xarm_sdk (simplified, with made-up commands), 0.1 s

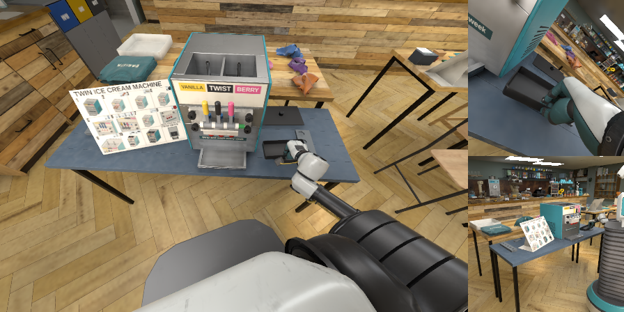R 391 -408 801, 24 -10 -96, 89 -36 26, 0, tips 12 39 124, 22 50 126, 3 52 125, -10 43 56, -22 42 51. Base. Head -20 52. Camera 94 -31 1387, 53 -21 -82, -34 -94 2
arm.set_servo_cartesian([390.9, -408.4, 801.4, 164.8, 0.1, 67.8])
arm.set_gripper_position(0)
arm.move_thumb(12.1, 38.9, 123.5)
arm.move_index(21.6, 50.0, 125.5)
arm.move_middle(3.0, 52.0, 124.7)
arm.move_ring(-10.2, 43.1, 56.0)
arm.move_little(-22.0, 41.9, 50.7)
base.move(0.0, 0.0, 0.0)
head.move(-20.0, 51.7)

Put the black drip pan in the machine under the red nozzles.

arm.set_servo_cartesian([352.9, -379.2, 804.3, 165.0, 0.5, 67.7])
arm.move_thumb(17.3, 67.2, 110.4)
arm.move_index(19.0, 32.7, 117.5)
arm.move_middle(5.2, 37.9, 116.6)
arm.move_ring(-10.6, 42.6, 55.6)
arm.move_little(-21.4, 41.5, 51.5)
